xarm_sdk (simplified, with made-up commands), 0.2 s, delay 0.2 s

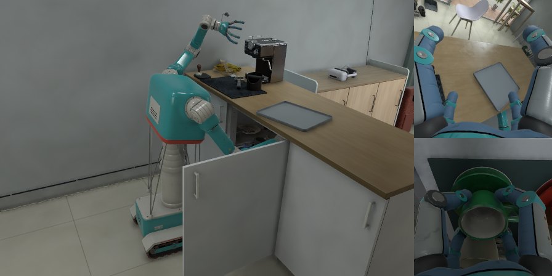R 555 -353 526, 15 -2 -99, 63 77 8, 44, tips 0 -28 123, 28 0 123, 0 30 123, -29 0 122. L 488 164 1247, 84 -48 -24, 10 -31 95, 120, tips 0 67 123, 66 0 123, 0 -66 123, -67 0 123. Base. Camera -606 -1844 1618, 37 82 -43, 92 -40 3
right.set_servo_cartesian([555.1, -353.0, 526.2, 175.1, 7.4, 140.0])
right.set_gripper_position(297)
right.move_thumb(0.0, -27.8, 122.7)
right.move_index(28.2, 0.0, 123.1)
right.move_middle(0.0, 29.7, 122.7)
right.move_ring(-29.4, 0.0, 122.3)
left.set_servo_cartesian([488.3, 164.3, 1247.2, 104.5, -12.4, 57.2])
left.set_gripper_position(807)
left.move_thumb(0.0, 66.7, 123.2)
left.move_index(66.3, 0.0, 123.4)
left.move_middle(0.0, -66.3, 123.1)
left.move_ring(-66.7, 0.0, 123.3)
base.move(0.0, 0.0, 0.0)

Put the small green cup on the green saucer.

right.set_servo_cartesian([562.0, -354.0, 520.8, 179.6, 0.4, 139.9])
right.set_gripper_position(196)
right.move_thumb(0.0, -14.5, 117.4)
right.move_index(8.2, -1.0, 115.2)
right.move_middle(3.0, 9.7, 114.7)
right.move_ring(-11.4, -1.0, 115.3)
left.set_servo_cartesian([487.9, 164.3, 1247.3, 104.5, -12.4, 57.2])
left.set_gripper_position(808)
left.move_index(66.6, 0.0, 123.3)
left.move_middle(0.0, -66.7, 123.0)
left.move_ring(-66.3, 0.0, 123.2)
base.move(-0.1, 0.0, 0.0)
